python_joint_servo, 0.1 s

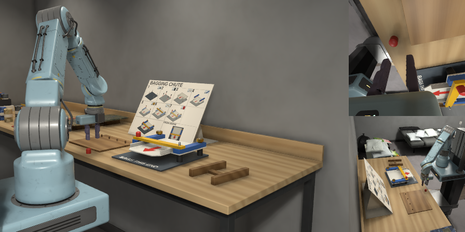R joints -57 41 -21 101 7 48 104, 446 351 71, 0 0 -100, 100 -1 0, 32. Torso joints 487. Base. Camera -348 -861 379, 71 69 -16, 70 -71 1
arm.servo_j([-0.987, 0.713, -0.358, 1.770, 0.129, 0.839, 1.810])
arm.gripper.move(0.032)
torso.move(0.487)
base.move(0.000, 0.000, 0.000)

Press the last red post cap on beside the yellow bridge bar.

arm.servo_j([-1.000, 0.743, -0.333, 1.780, 0.162, 0.792, 1.817])
